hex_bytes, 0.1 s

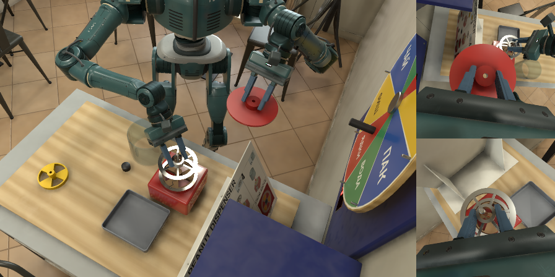R -41 817 486, 36 78 -51, -82 0 -58, 37. L 162 635 566, -31 83 -47, -83 0 56, 39. Base. Camera 1037, 5 82 57, 100 -6 0

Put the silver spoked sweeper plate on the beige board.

892802748800800800FFF800800800800800800BAB800800800
